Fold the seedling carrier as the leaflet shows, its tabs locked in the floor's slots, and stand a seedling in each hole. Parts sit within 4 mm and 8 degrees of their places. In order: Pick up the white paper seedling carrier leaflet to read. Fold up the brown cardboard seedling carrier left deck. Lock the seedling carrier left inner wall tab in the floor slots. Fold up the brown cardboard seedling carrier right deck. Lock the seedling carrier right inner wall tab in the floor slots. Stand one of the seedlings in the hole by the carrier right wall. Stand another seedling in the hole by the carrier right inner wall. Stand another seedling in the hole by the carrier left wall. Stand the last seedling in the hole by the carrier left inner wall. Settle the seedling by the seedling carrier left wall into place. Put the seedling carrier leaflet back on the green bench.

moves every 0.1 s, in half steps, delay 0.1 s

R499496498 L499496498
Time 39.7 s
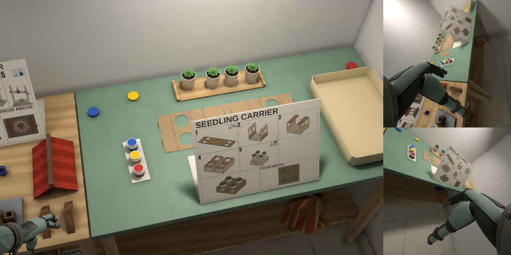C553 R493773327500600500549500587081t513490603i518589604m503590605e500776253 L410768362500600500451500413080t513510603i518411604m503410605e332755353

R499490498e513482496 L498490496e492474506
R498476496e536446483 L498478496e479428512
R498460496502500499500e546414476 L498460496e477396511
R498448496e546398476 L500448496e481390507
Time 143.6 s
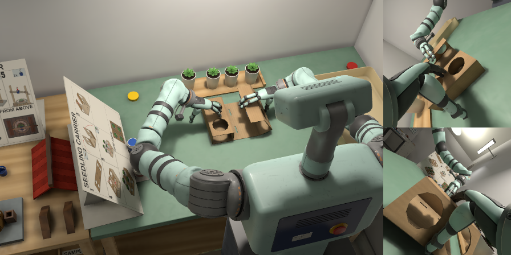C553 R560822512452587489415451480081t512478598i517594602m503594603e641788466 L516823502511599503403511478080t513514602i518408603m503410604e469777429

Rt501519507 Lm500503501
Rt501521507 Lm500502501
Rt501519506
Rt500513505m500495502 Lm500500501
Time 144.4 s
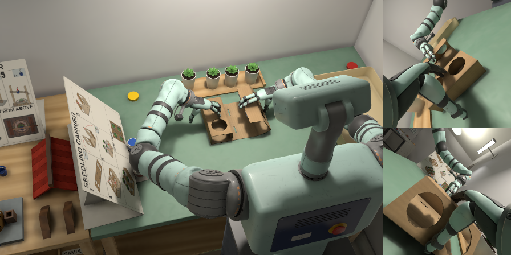C553 R559822512452587489415451480081t513479598i518594601m503589605e641788466 L515823502511599503403511478080t513514602i518408603m503410604e469777429

Lm500498502
Rm500499500
Ri500498500 Lm500497501
hold
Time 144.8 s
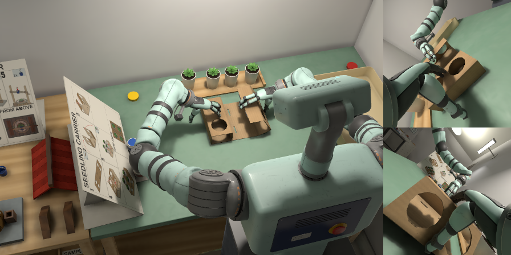C553 R559822512452587489415451480081t512479598i518591603m503589605e641788466 L515823502511599503403511478080t513514602i518408603m503410605e469777429

hold
Lm500496500
hold
Rt500505502
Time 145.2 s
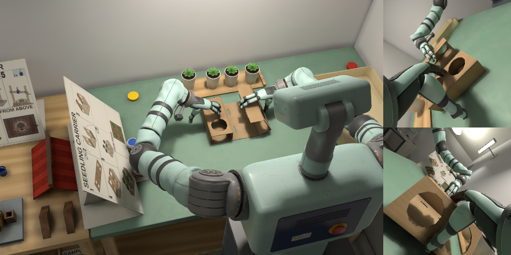C553 R559822512452587489415451480081t513480599i518591602m503589605e641788466 L515823502511599503403511478080t513514602i518408603m503408604e469777429

R491500495t500499500i500499500 Lm500498500
R491498495t500499499i500501500m500501500
R492494498 Lm500500501
R499468497t500501500 Lm500501501
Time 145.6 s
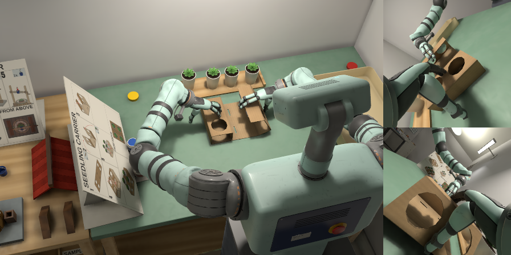C553 R559822512452587489415450480081t513478598i518592602m503589605e641788466 L515823502511599503403511478080t513514602i518408603m504405603e469777429

R503428499 Lm500502501
R504428499i500499500 Lm500504501
R504464499t500504502i500500499m500505498
Rt500505502i500501500 Lm499505502
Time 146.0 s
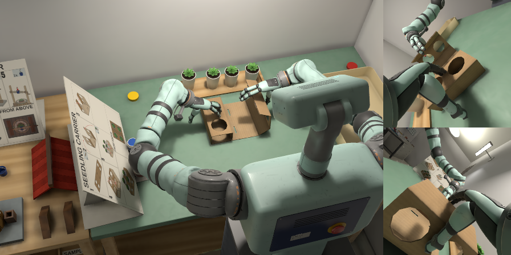C553 R559810512451586489416449480081t513479598i518592602m503590605e644785468 L515823502511599503403511478080t513514602i518408603m504404603e469777428

R501498498i500501500 Lm500505502
Rt500503501 Lm500506502
hold
Lm500507502
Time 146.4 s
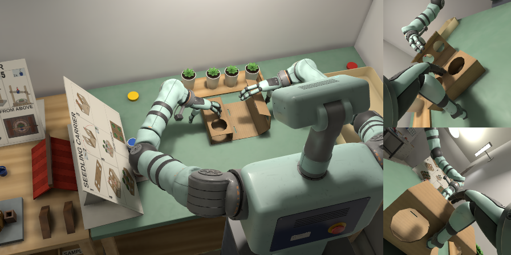C553 R559810512450586488416449480081t513484600i518593602m503594603e645785468 L515823502511599503403511478080t513514601i518408603m503405603e469777429

hold
R514494502502500494500t500498499i500502499m500502499 Lm500508503
R547486511505500478500
R572478517509500467500i500502499m500501499
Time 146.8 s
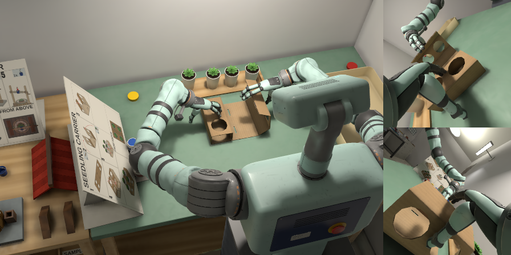C553 R562810513454588489414453480081t513484600i518594601m503595602e645785468 L516823502511599503403511478080t513514601i518408603m503405603e469777429

R582474520510500461500e551436523 Lm500509502
R568484516507500466500
R530506505504500482500
R489522496 Lm500509502
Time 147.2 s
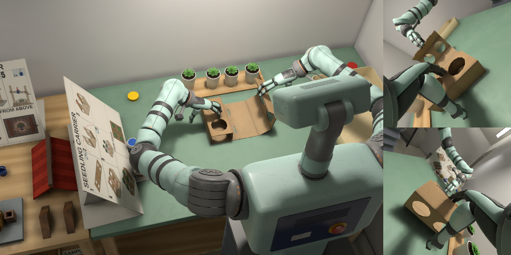C553 R578807517477597495405476478081t513483600i518595601m503596602e656773472 L516823502511599503403511478080t513514601i518408603m503406603e469777429

R455524490499500497500
R440526485499500502500 Lm500509503
R442538483497500516500
R450550486494500525500 Lm500510503
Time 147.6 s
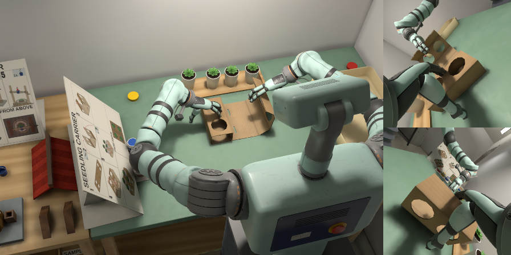C553 R568813514476597494406475478081t513483600i518595601m503596602e651776472 L516823502511599503403511478080t513514601i518408603m503406604e469777429

R458558488493500527500
R468552490495500522500
R485530495499502510500t500501500 Lm500511502
hold
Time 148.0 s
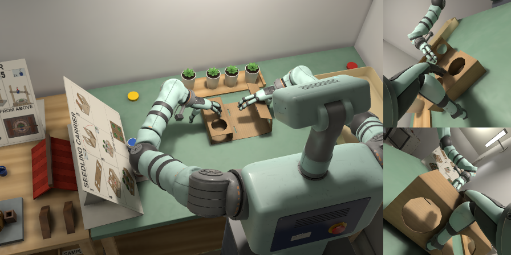C553 R560824512460591490411459480081t513480599i518595601m503596602e642786468 L516823502511599503403511478080t513514601i518408603m503407604e469777429

R497500497
R497498497499500502500t500504502
Rt500503501 Lm500510502
Rt500506502i500497501m500499500
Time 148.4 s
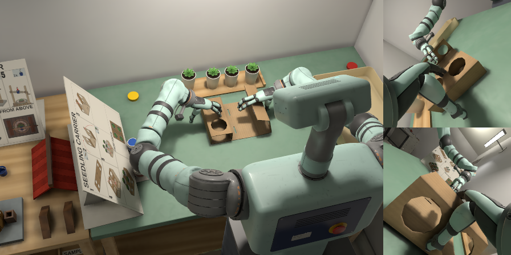C553 R560824512459591490411458480081t513481599i518595601m503596602e641787467 L516823502511599503403511478080t513514601i518408603m503407604e469777429

R496486499501500496500t500508503i500496502m500498501
R496456499505500485500
R494430498506500475500
R496420499507500471500t500505502i500498501m500499501
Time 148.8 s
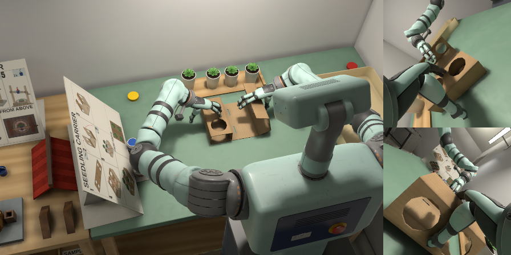C553 R559819512467594493408466479081t513486601i518592602m503594602e643785469 L516823502511599503403511478080t513514601i518408603m503408604e469777429

R500422500507500471500t500496498i500504498m500502499
R506426502507500473500t500495498i500504498m500502499
R506450502504500482500
R504480501
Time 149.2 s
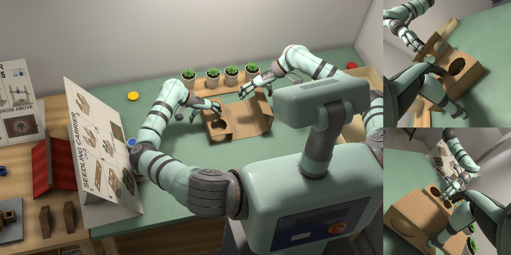C553 R560803513487599498403487478081t513484600i518595601m503596602e645771477 L516823502511599503403511478080t513514601i518408603m503407604e469777429

hold
hold
hold
L501498498500500500500m501511503
hold
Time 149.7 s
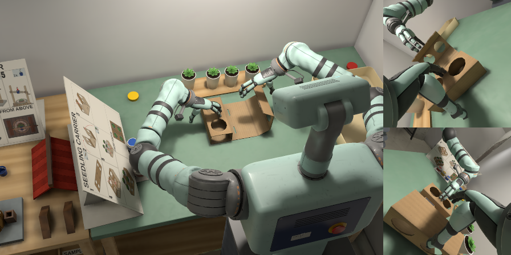C553 R561802513488599497403488478081t513483600i518595601m503596602e645769478 L516823502511599503403512478080t513514601i518408603m503408604e469777428

hold
Lm500505501
Lm500504500
R501492498501500498500 L497506497498498506500m500503500
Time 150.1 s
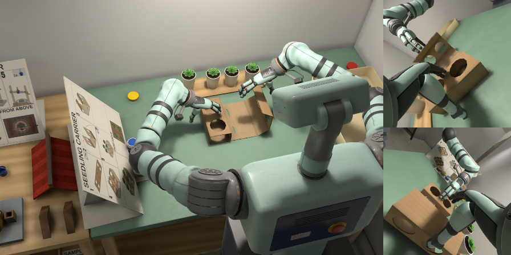C553 R561802513488599497403488478081t513483600i518595601m503596602e645769478 L516823502512599503403513478080t513514601i518408603m504412605e469777428

R501484496501500496500 L495510496497498510500t500499500m500502500
R513478500502500492500 L496514494497498510500m500502500
R535472507502500486500 Lm499503501
R555470513503500484500 L499512497m500504502
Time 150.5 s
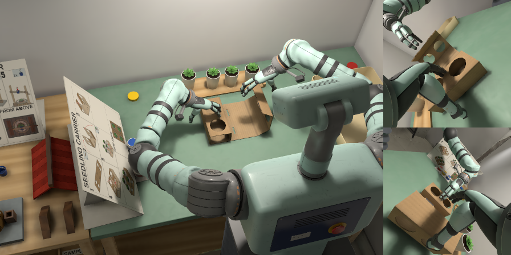C553 R563799513493600499403493478081t513483600i518595601m503596602e646766479 L515823502509600503403510477080t513513601i518408603m504408603e468777428

R564474516502500486500 Lm500504502
R568480516502500488500
R570486516504500489500 Lm499504503
R570496516504500489500
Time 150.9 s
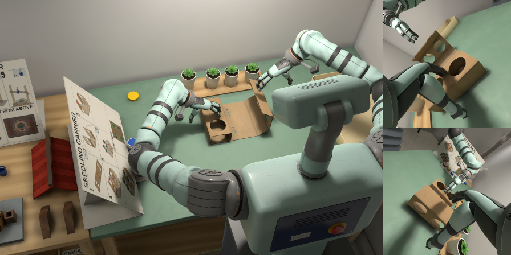C553 R580794517504600502403504478081t513483600i518595601m503596602e655758478 L515823502510599503403510477080t513513601i518408603m504408603e468777428

R570506516501500490500
R570512518501500492500
R570514518500500494500
R572516517502500494500
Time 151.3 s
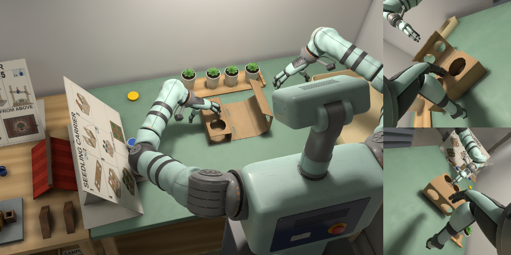C553 R595796521510599502403510478081t513483600i518595601m503596602e663757475 L515823502510599503403511477080t513513601i518408603m504408604e468777428

R572516517502500492500
R555512513 Lm499503502
R523504505
hold
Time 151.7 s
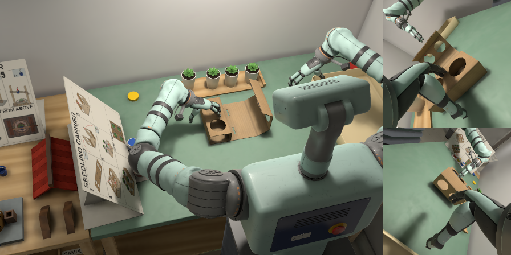C553 R607799523513599503403513478081t513483600i518595601m503596602e667756473 L515823502510599503403510477080t513513601i518408603m504409604e468777428

hold
hold
R500498500
R496500499 Lm499502501
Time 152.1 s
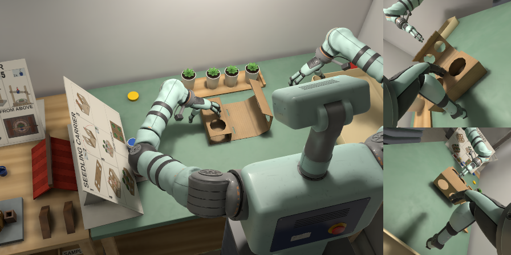C553 R607799523513599503403514478081t513483600i518595601m503596602e667756473 L515823502510599503403511477080t513513601i518408603m504408604e468777428

R471506491497500510500
R442510483495500522500
R432514482494500525500
R430516482494500525500
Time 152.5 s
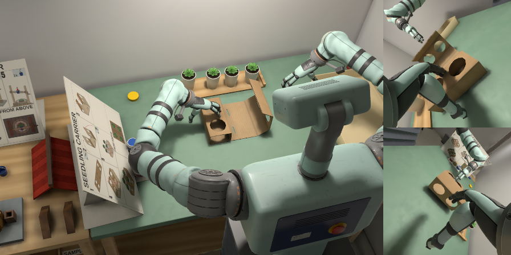C553 R598801521503600501403503478081t513483600i518595601m503596602e665759473 L515823502510599503403510477080t513513601i518408603m504408604e468777428

R430516482493500527500
R435516481494500525500 Lm499502502
R452520487497500516500 L501512498
R469524492
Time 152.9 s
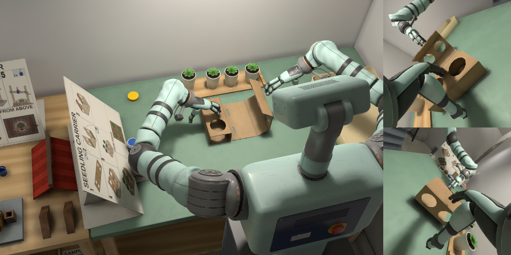C553 R583805517485599497404485478081t513483600i518595601m503596602e660768473 L515823502510599503403510477080t513513601i518408603m504408604e468777428

R461522490499500504500 Lm499502502
R447520487499500508500
R444524486498500514500
R445532487495500522500
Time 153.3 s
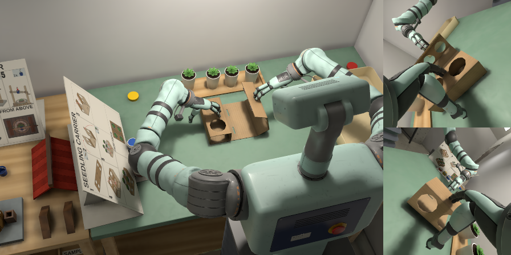C553 R572810515480598496405479478081t513483600i518595601m503596602e654773472 L515823502510599503403510477080t513513601i518408603m504408604e468777428

R454544487493500527500
R461550490492500531500
R471546493493500534500
R479540493495502530500 Lm498502501
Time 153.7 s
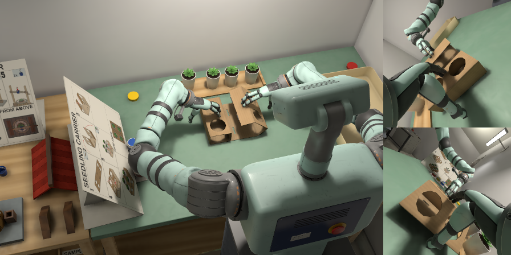C553 R561821512456589490413455480081t513483600i518596600m503596602e644787467 L515823502510599503403511477080t513513601i518408603m504407604e468777428

R489524496496502518500
R498506499
hold
R502498501500500500500
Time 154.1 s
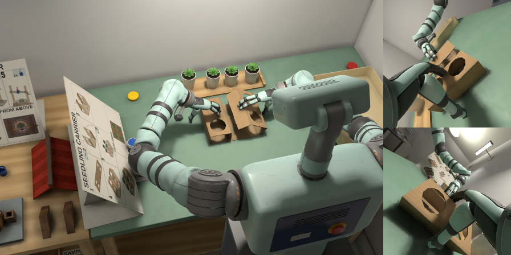C553 R559824512449585489417448481081t513483600i518596600m503597601e641790465 L515823502510599503403511477080t513513601i518408603m503407603e468777428

Rm500499501 Lm499502502
R500498500t500502501m500499500
R494500498502500492500t500504503m500499500
R490500497504500489500m500500499
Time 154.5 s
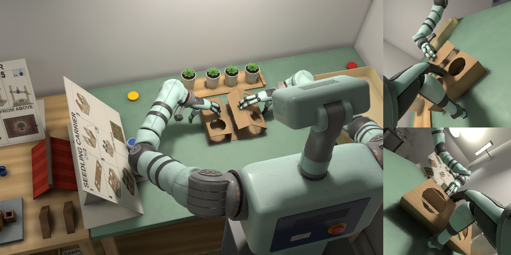C553 R559824512450586489416448481081t513484600i518596600m503596602e641790465 L515823502510599503403511477080t513513601i518408603m503407604e468777428

R492496499502500492500t500504502
R493494502500500494500t500505502i500498501m500499501
R489496501502500486500t500508502i500496502m500498501
R482496496506500475500i500496502m500497501
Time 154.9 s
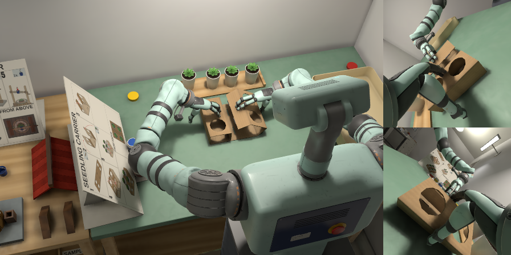C553 R557824511456589490413455480081t513489603i518595601m503596601e640788466 L515823502510599503403511477080t513513601i518408603m503407604e468777428

R478498495508500469500i499496502m500497501
R477500495508500469500t500504501i499495501 Lm499502502
R478502495505500470500t499505502m500498501
R480504496505500470500t499507502
